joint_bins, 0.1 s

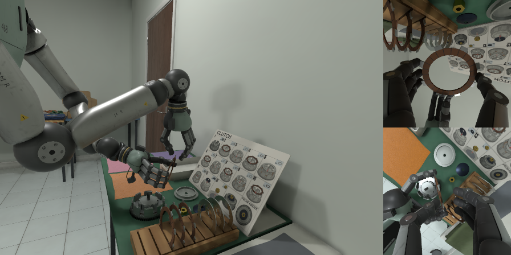R joints 20 -5 -18 100 17 -112 48, 558 -80 246, 12 13 -99, 71 -70 0, 26, tips 0 -23 145, 23 21 147, 0 21 147, -23 21 146. L joints 33 29 -95 93 38 -19 -50, 536 -57 168, 78 -57 -26, 60 80 3, 104, tips 0 66 145, 23 -59 146, 0 -56 147, -23 -59 147. Torso joints 925. Base. Camera 296 -658 458, 46 86 -19, 89 -46 7

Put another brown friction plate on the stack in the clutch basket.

128 128 129 128 127 128 126 46 128 131 128 128 124 129 128 126 128 128 126 128 130 130 128 131 123 125 130 181 128 128 128 128 128 128 128 128 128 128 128 128 128 128 128 128
